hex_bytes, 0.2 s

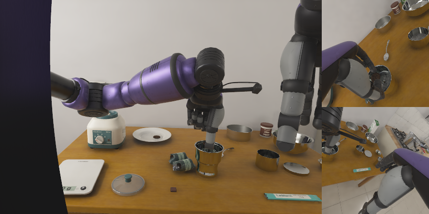R 289 124 383, 0 100 0, 72 0 70, 168, tips 26 -19 216, 37 182 218, 7 183 219, -22 184 213, -49 181 180. L 199 316 715, 0 100 -1, -22 -1 -98, 16, tips 29 -53 196, 30 -111 197, 11 -79 110, -17 -75 98, -39 -73 89. Camera 439, 1 23 97, 100 -3 0

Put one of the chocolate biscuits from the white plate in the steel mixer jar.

8008008008008008000008008008008008008008008008008008008008008008008007FF8498187FD802FEC8008008007FE7F580C800800800800800800800800800
